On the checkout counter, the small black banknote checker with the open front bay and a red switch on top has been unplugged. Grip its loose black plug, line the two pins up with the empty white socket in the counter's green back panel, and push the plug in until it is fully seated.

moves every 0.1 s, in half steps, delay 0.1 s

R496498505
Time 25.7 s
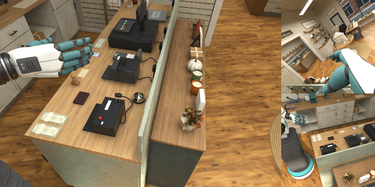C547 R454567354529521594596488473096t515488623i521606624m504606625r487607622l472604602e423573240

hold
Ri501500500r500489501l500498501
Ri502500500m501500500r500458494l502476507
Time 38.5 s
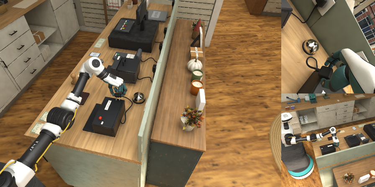C547 R470698433507597478600494503035t515519624i523571625m506567626r490540566l478539559e408682376

Rt505547480i498476492m499480490
Rt505545480r500500497l501500497
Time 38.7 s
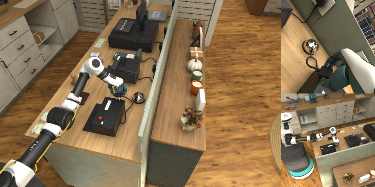C547 R469698433507597478600494503030t515523624i523569625m506567625r490540564l479539558e408682376

Rt505545479i497476491m499478489r500500497l501501498
Rl501501498
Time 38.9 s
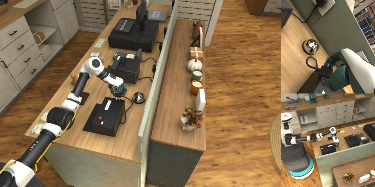C547 R469698434507597478600494503030t515523624i524569625m506567625r490540563l479539556e408682376

Rm499477489r500500497l500500498
hold
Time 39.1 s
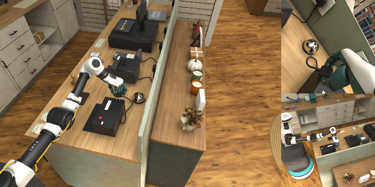C547 R469698434507597478600494503029t515524624i523569625m507567625r490540561l479540554e408682376

R498492496r500501497l500500498
R510468490501492502500
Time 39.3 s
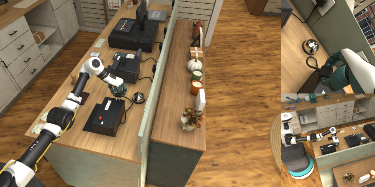C547 R470698434507597478600494503029t515524624i523569625m506567625r490540559l479540553e408681376

R523444483500484504500
R535450472499474507500r500501498l500501499
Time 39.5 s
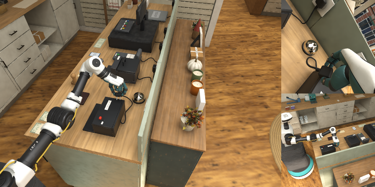C547 R472693432507597478600495508029t515524624i523569625m506567625r490541558l479540553e410680376

R537478467496466509500
R538502464494462506500
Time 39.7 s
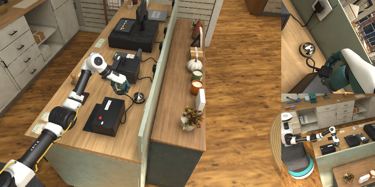C547 R476691429506597478598498519029t515524624i523569625m506567625r490541557l478541552e413682374

R536504465493462504500r499501499l500501499
R531504465493462499500
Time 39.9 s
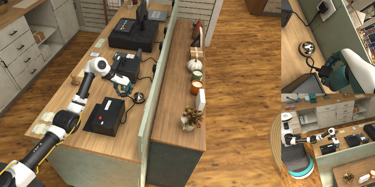C547 R480692426508597476595500532029t515524624i523569625m506567625r490542556l478541551e417687373

R527502465492462498500
R521502464493462495500
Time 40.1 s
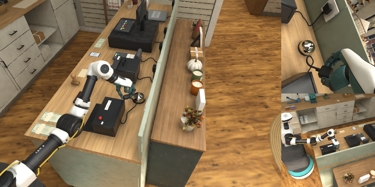C547 R483692423512596475590501544029t515524624i523569625m506567625r490542556l478542551e420691370

R520500465492462493500
R517498464492464489500
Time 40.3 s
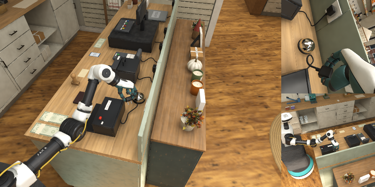C547 R486693419517595475583500556029t515524624i523569625m506567625r490542556l478542551e422696368

R513496466491464487500
R512494467491464487500
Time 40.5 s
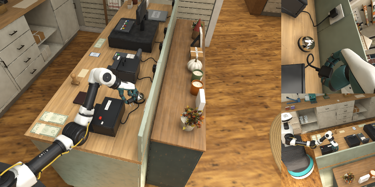C547 R487693417523594474578498563029t515524624i523569625m506567625r490542556l478542551e423698366

R508492468488466486500
R507490467489466483500
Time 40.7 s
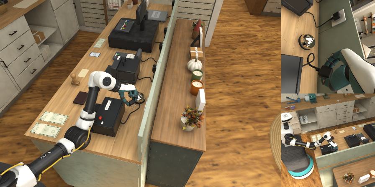C547 R490692413532591475567497574029t515524624i523569625m506567625r490542556l478542551e427704362

R504490469489466483500
R503488471489468483500
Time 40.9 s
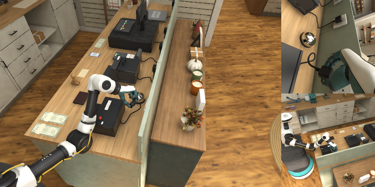C547 R491692410541588476557496582029t515524624i523569625m506567625r490542556l478542551e429708359

R499488473488468482500
R499486473487470480500
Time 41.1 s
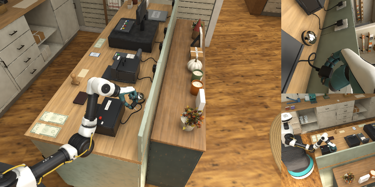C547 R491691408549584477548496588029t515524624i523569625m506567625r490542556l478542551e430710356

R497486472487470480500
R495484473487470480500
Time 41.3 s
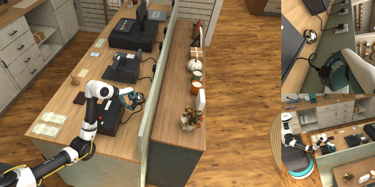C547 R492690405557580479538497592029t515524624i523569625m506567625r490542556l478542551e432713353

R494484476487470480500
R495486478487474480500
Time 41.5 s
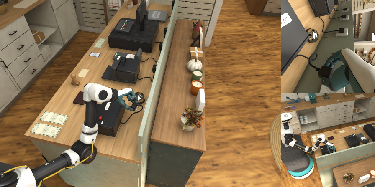C547 R492688403565574482528499596029t515524624i523569625m506567625r490542556l478542551e434715350

R497488481488478482500
R498488483490480485500
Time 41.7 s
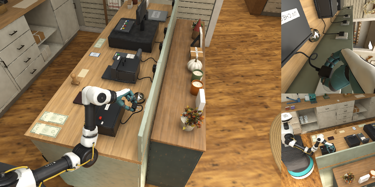C547 R492687401571569485520501598029t515524624i523569625m506567625r490542556l478542551e435717347

R501490486492484489500
R511494487495490491500
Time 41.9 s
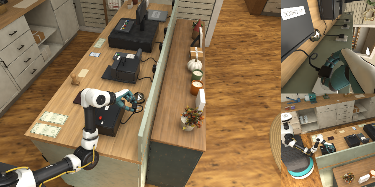C547 R492686400574566487515503599029t515524624i523569625m506567625r490542556l478542551e436717346

R517496489497494495500
R514496493
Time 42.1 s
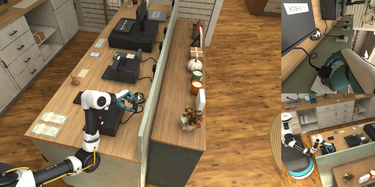C547 R494686399576564489512504599029t515524624i523569625m506567625r490542556l478542551e439717342

Rt504545479i498476492r500501500
hold
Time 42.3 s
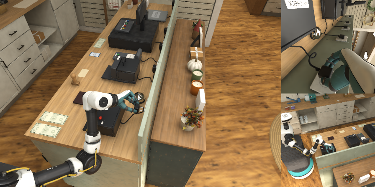C547 R495686399576564489511504599029t515524624i523569625m506567625r490542556l478542551e440717341

hold
hold
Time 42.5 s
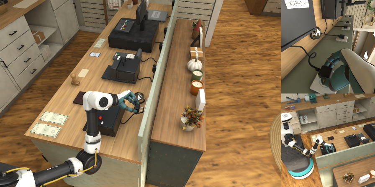C547 R495686399576564489511504599029t515524624i523569625m506567625r490543556l478542551e440717341

hold
R501496497499502498500t504546477i498475491m499476489
R505498497498504496500
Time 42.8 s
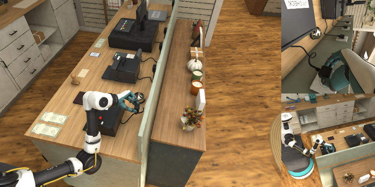C547 R495686399576564488512504599029t514524624i523569625m505567625r490543556l478542551e440717341

R505498497
R505498497496502497500
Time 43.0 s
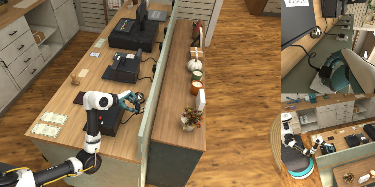C547 R496687399577563487513505599029t513524624i524569625m503567625r490543556l478542551e440717342

R507496496
R507496496499502498500
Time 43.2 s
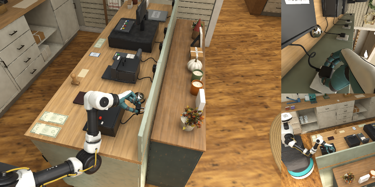C547 R497687399577562486513506599029t513524624i524569625m503567625r490543556l478542551e440717342

R507494496
R507496496
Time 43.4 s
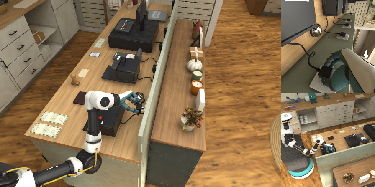C547 R498687398577562485514506599029t513524624i524569625m503567625r490543556l478542551e440717341

R507496496
R509496495
